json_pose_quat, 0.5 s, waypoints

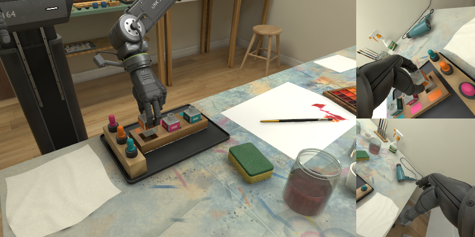R 570 -141 347, 0 0 -100, 100 0 0, 81, tips 13 -10 103, 18 89 104, 3 90 105, -11 90 102, -24 88 86. L 568 89 92, 1 1 -100, -99 12 -1, 31, tips 12 -17 104, 20 -61 105, 5 -61 105, -8 -34 49, -18 -34 44. Base. Camera 1001 -169 442, -64 52 -57, 63 77 -1
{"right": {"position": [0.570, -0.141, 0.347], "rotation": [0.001, -0.707, -0.707, 0.001], "gripper": 0.081, "thumb": [0.013, -0.010, 0.103], "index": [0.018, 0.089, 0.104], "middle": [0.003, 0.090, 0.105], "ring": [-0.011, 0.090, 0.102], "little": [-0.024, 0.088, 0.086]}, "left": {"position": [0.568, 0.089, 0.092], "rotation": [0.005, -0.665, 0.747, -0.001], "gripper": 0.031, "thumb": [0.012, -0.017, 0.104], "index": [0.020, -0.061, 0.105], "middle": [0.005, -0.061, 0.105], "ring": [-0.008, -0.034, 0.049], "little": [-0.018, -0.034, 0.044]}, "base": [0.000, 0.000, 0.000]}

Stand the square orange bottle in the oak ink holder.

{"right": {"position": [0.571, -0.141, 0.347], "rotation": [0.000, -0.707, -0.707, 0.001]}, "left": {"position": [0.565, 0.088, 0.087], "rotation": [0.005, -0.666, 0.746, 0.002], "gripper": 0.016, "thumb": [0.014, -0.035, 0.100], "index": [0.019, -0.051, 0.103], "middle": [0.005, -0.052, 0.102], "ring": [-0.008, -0.036, 0.047], "little": [-0.018, -0.035, 0.043]}}
